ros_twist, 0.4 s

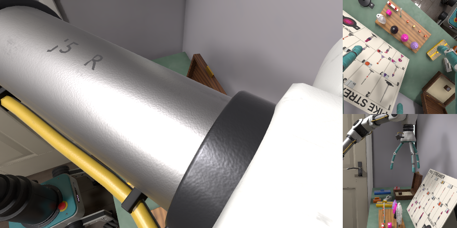R 589 -425 280, 0 0 -100, 0 100 0, 175, tips 0 -96 200, 83 48 200, -83 48 200. Base. Camera 474 -417 645, 26 46 -85, 88 -47 1

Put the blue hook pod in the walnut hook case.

twist: {linear: {x: 0.001, y: 0.000, z: 0.002}, angular: {x: 0.00, y: 0.00, z: 0.00}}
gripper: {position: 0.175}
thumb: {thumb_x: 0.000, thumb_y: 0.000, thumb_z: 0.000}
index: {index_x: 0.000, index_y: 0.000, index_z: 0.000}
middle: {middle_x: 0.000, middle_y: 0.000, middle_z: 0.000}
cmd_vel: {linear: {x: -0.096, y: -0.027}, angular: {z: 0.363}}
